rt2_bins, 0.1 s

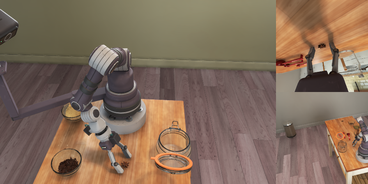R 198 -64 18, 33 35 -88, -73 69 0, 46. Camera 637 -172 647, -73 27 -62, 35 94 -2

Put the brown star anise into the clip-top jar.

0 128 128 128 128 128 128 189
